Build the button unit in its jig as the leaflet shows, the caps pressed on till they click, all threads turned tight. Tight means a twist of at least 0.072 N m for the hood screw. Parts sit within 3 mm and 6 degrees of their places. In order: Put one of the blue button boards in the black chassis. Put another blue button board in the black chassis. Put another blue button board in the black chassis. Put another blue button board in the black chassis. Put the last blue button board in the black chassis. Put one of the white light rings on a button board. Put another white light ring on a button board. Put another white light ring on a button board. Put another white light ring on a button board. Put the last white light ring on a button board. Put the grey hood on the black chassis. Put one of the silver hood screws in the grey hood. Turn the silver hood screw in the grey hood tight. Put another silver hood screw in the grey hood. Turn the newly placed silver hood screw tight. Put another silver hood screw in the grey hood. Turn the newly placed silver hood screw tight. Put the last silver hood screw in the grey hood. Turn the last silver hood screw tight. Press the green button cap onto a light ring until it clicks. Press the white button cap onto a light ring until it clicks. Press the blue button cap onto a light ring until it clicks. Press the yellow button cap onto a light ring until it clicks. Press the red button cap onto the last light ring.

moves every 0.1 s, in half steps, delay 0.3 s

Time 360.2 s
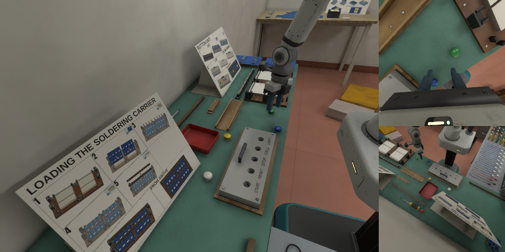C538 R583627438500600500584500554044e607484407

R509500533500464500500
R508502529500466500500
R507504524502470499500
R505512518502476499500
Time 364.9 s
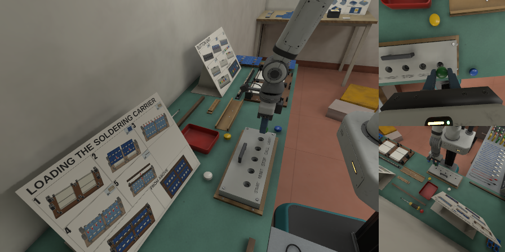C538 R559623394501600501544499590028e594479379

R452502407
R452502407
R452500407
R455500412
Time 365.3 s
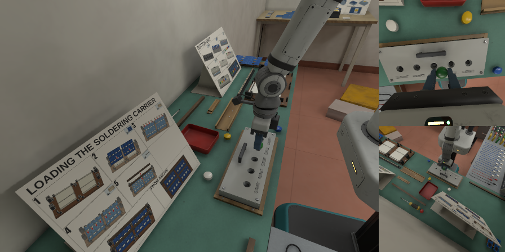C538 R549623373501600501544499590028e589480367

R462502424
R471514445498500501500
R480524465
R490524482
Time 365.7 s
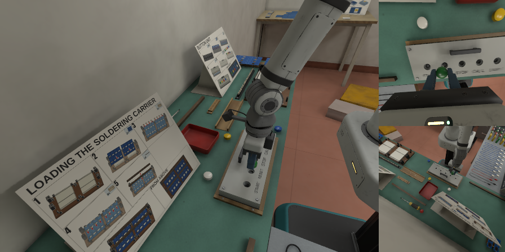C538 R539623354501600501544499590028e585483356

R497518495
R500510500
hold
hold
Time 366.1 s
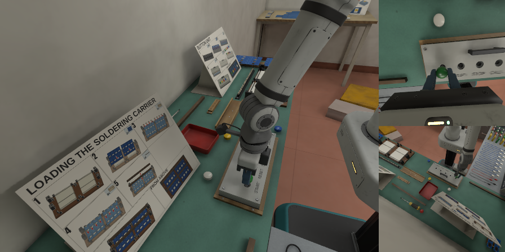C538 R534627345500600500544499590028e580487351

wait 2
R501502502
R502506503
R502508503
R501510502
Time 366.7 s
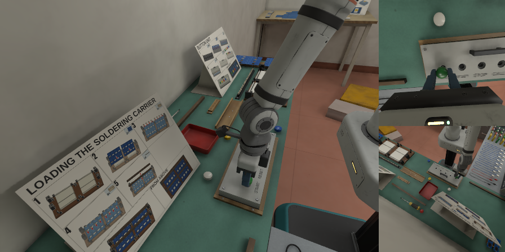C538 R534628345500600500544500590028e579488351

R501510502
R500510500
R500508500
R500508500
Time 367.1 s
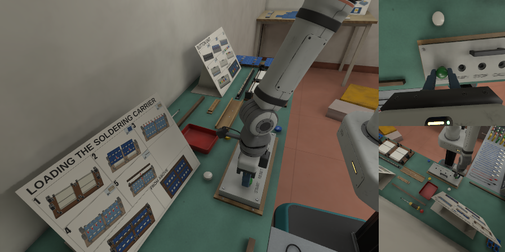C538 R534630345500600500544500590028e578489351

R500508500
R500508500
R500510500
R500512500
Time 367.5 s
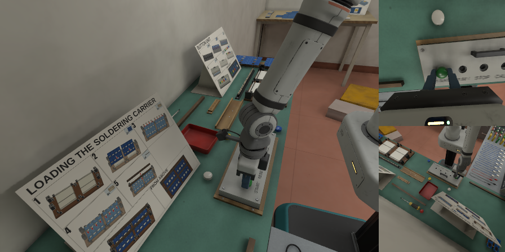C538 R534632346500600500544500590028e576490351

R500512500
hold
hold
R500504500
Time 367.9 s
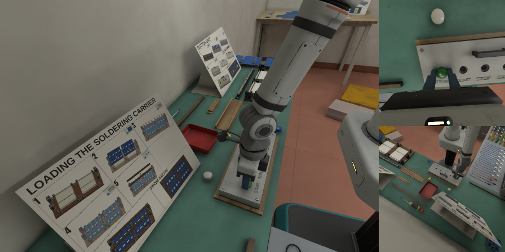C538 R535633345500600500544500590028e576491351

R500502500
hold
hold
R500502500500500500516
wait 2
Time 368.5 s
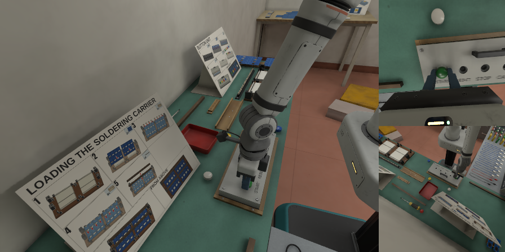C538 R535633345500600500544500590028e576491351

hold
hold
hold
R500490500
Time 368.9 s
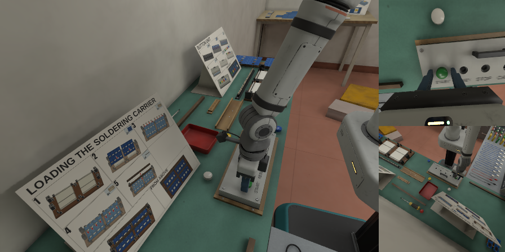C538 R535633345500600500544500590044e575491351

R498476501
R482470510
R451476525
R426488537
R413496544
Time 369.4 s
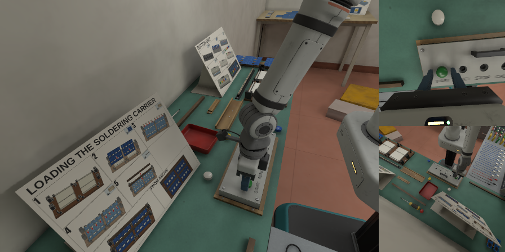C538 R534631346500600500544500590044e577490351

R413498544
R421500541
R435508533
R456520521
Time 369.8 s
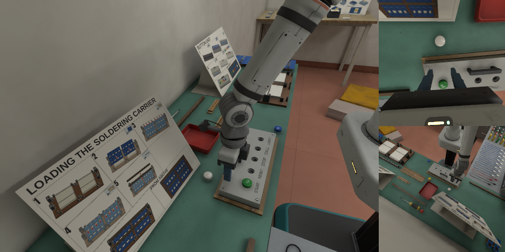C538 R520628353500600500544500590044e573492356

R475526513
R489522505
R498514501
R502506499
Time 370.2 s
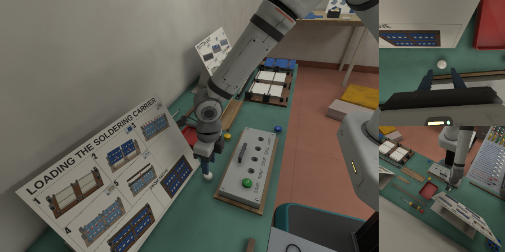C538 R506630360501600500544500590044e566500360

hold
hold
hold
hold
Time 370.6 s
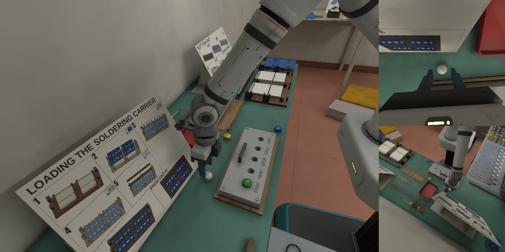C538 R505633361500600500544500590044e564502360

R502510499
R506520498
R506528498
R503528498
R502522499
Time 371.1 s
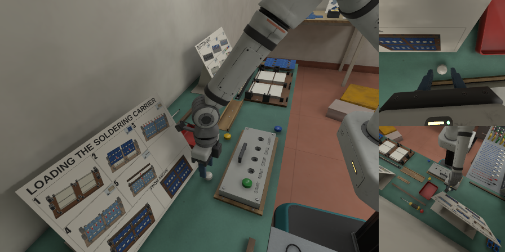C538 R505635360500600500544500590044e564503360

R500516500
hold
hold
R500498500498500501474
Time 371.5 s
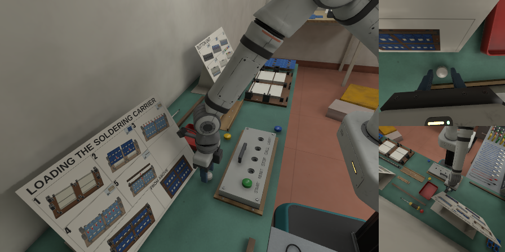C538 R506640360500600500544500590044e561506360

hold
R502500499500500500500
R502500499
hold
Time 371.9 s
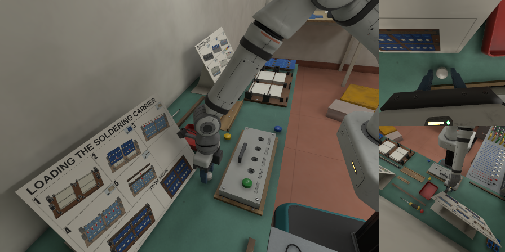C538 R506641360500600500544500590044e561507360

hold
hold
hold
R501482502
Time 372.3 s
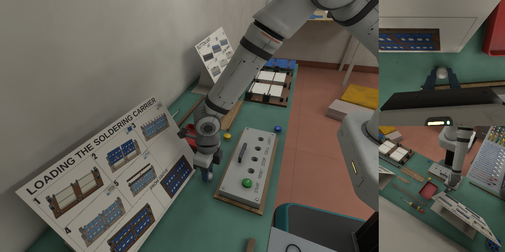C538 R506641360500600500544500590028e561507360

R502460503
R510436515
R522424531
R539436556
R554460577
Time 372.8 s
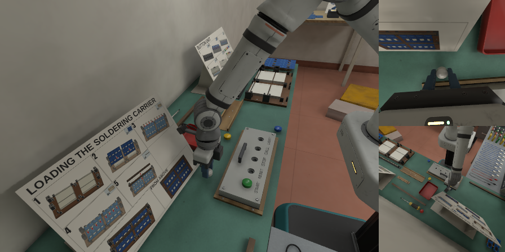C538 R506635361500600500544500590028e563504360

R564482584
R570494583
R580500576
R589500564
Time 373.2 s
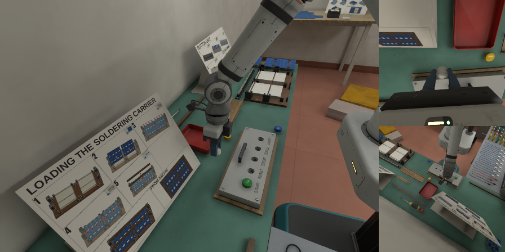C538 R516623374500600499544501590028e573493367

R598500549
R601500536
R600500527
R591502522
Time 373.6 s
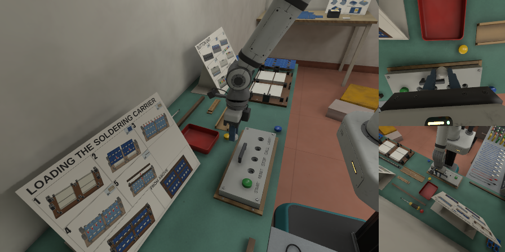C538 R534623389499600499544501590028e582487376

R569512515
R544522511
R521526505
R507522503
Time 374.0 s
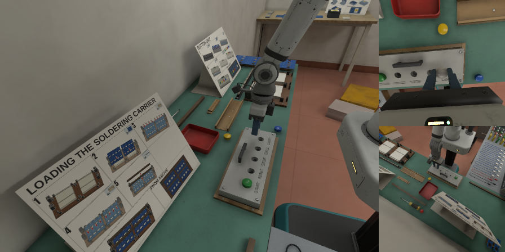C538 R555624395499600499544501590028e592481380

hold
R500502500
hold
hold
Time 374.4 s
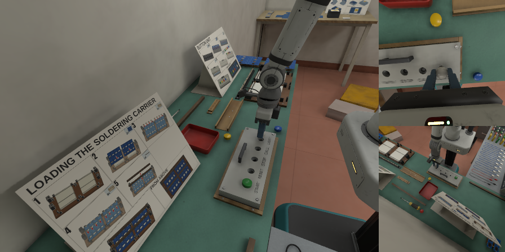C538 R559628396500600500544500590028e590483383

hold
R502502499
R502506496
R500508497
R500508500
R500510500
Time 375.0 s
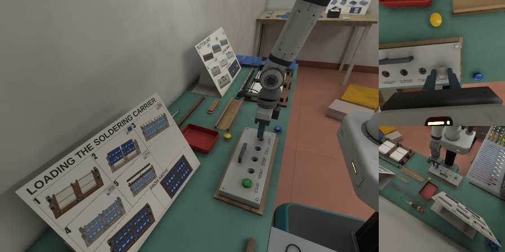C538 R559629396500600500544500590028e590483383

R500510500
R500508500
R501508502
R500508500
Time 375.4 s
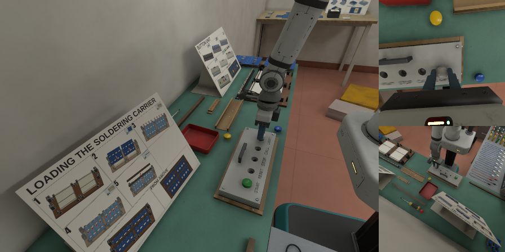C538 R559631396500600500544500590028e588484383

R500510500
R500510500
R500512500
R500512500
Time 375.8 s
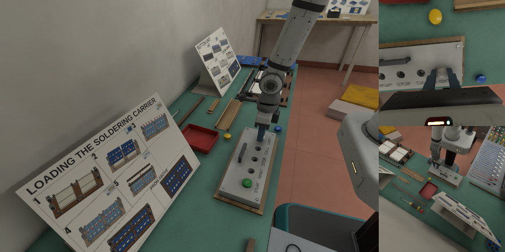C538 R559633396500600500544500590028e586485384

hold
R500510500
R500506500
R500502500
hold
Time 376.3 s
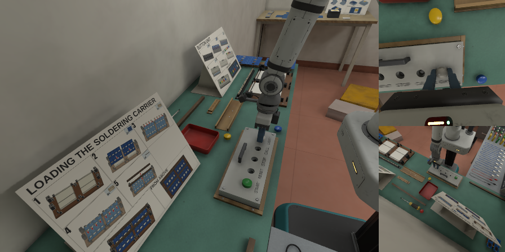C538 R559633395500600500544500590028e586486384

hold
R500502500500500500516
hold
hold
hold
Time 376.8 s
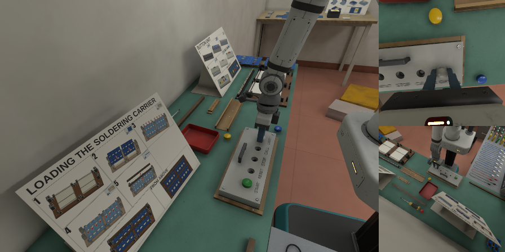C538 R559633395500600500544500590028e586486384

hold
hold
R500490500
R501476502
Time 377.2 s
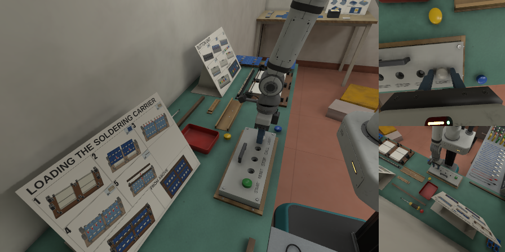C538 R559633396500600500544500590044e586486384

R516470513
R540476536
R561486555
R573494566
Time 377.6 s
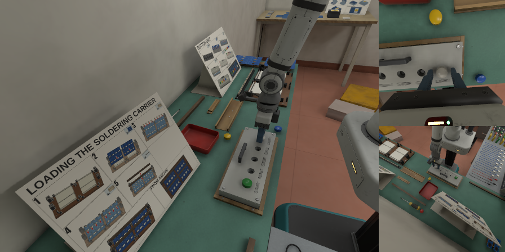C538 R559631396500600500544500590044e588484384

R573500566
R567500560
R553508548
R539520534
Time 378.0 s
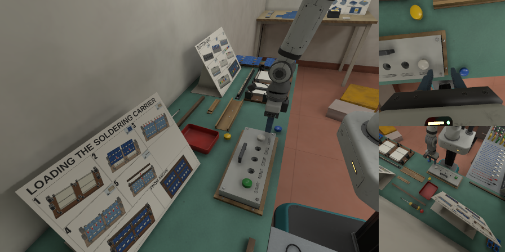C538 R571627406500600500544501590044e597481390

R521528519
R507524507
R501516502
hold
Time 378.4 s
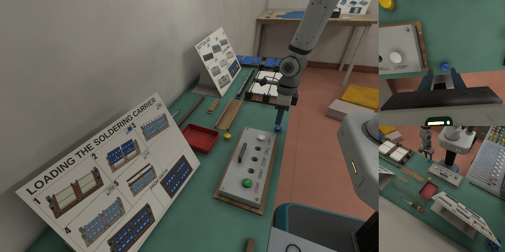C538 R583630417500600499544501590044e602482399

hold
hold
hold
hold
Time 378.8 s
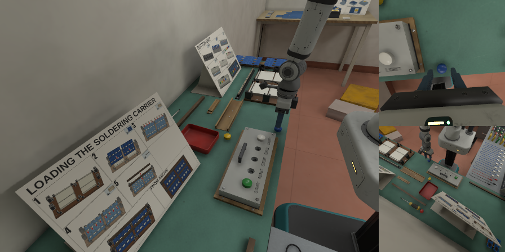C538 R584633418500600500544500590044e600484402

R502510499
R503522498
R502528499
R500530500
R500522500
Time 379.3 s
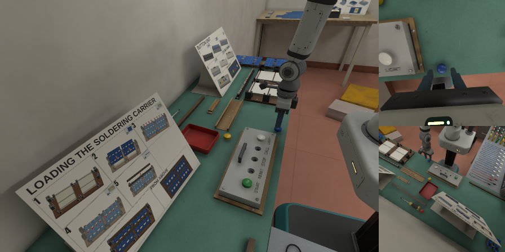C538 R584634418500600500544500590044e599485402

R500514500
hold
hold
R500500500500500500474
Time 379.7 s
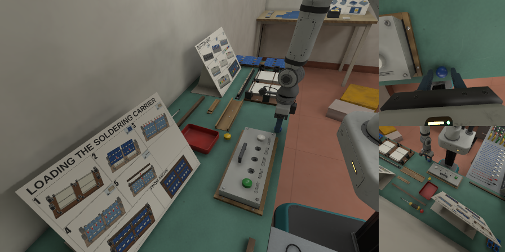C538 R584640417500600500544500590044e595489406

hold
hold
hold
hold
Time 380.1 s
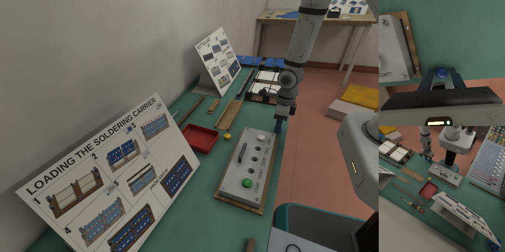C538 R584641417500600500544500590044e595490407

hold
hold
hold
R502484499
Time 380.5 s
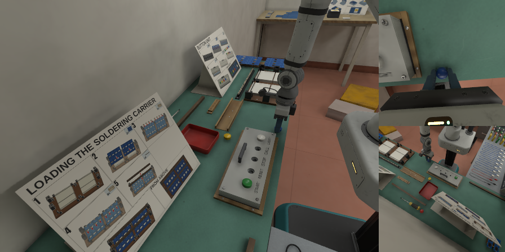C538 R584641417500600500544500590028e595490407

R499464498
R493442490
R482430478
R464436459
R445454443
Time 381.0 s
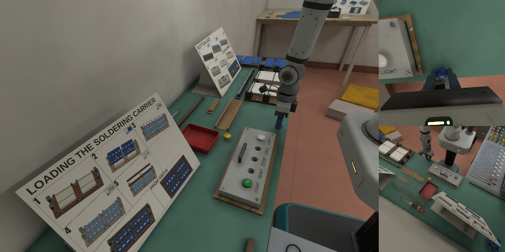C538 R584636417500600500544500590028e597487404

R434476431
R431492426
R430498425
R431500426
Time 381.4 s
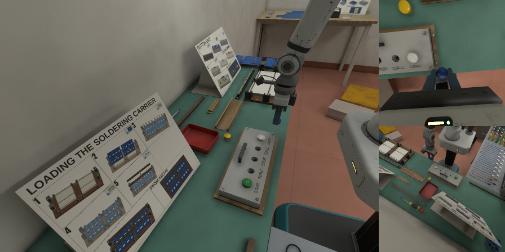C538 R575623407500600500544499590028e602478390

R437502432
R446504440
R461516459
R476526476
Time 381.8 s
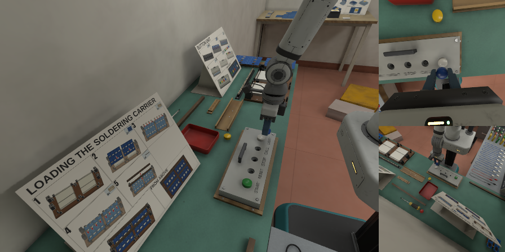C538 R560623391500600501544499590028e596478379

R488526489
R497520495
R502510499
hold
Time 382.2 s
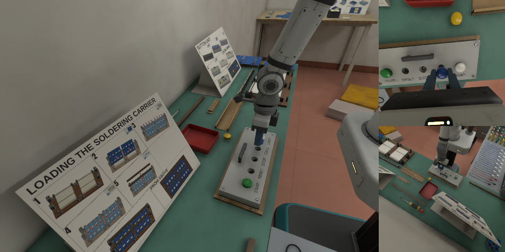C538 R552627383500600500544500590028e589482374

hold
R500500500
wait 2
R502502499
R503506500
R503508500
R502508499
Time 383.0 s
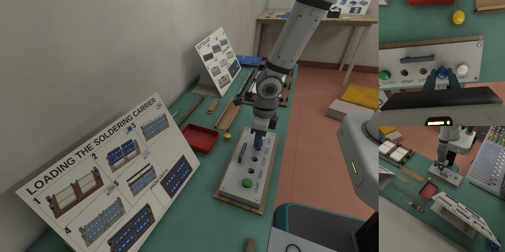C538 R552629383500600500544500590028e586483375

R502508499
R500510500
R500510500
R500508500
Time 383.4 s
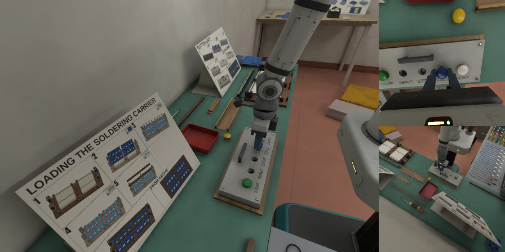C538 R553630383500600500544500590028e585484375

R500508500
R500508500
R500510500
R500512500
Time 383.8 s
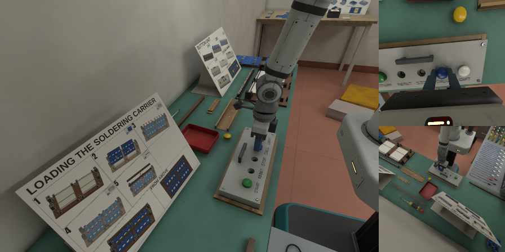C538 R553632383500600500544500590028e583486375

R500512500
hold
R500508500
R500504500
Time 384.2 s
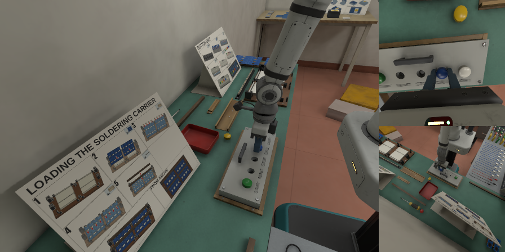C538 R553633383500600500544500590028e582486376

R500502500
hold
hold
R500502500500500500516
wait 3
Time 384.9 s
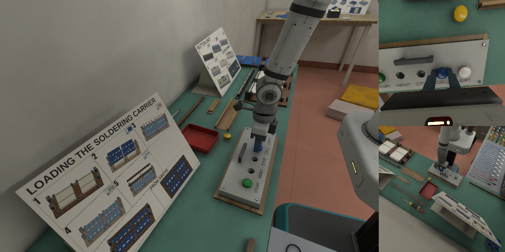C538 R553633383500600500544500590028e582486376

hold
hold
R500490500
R501474502
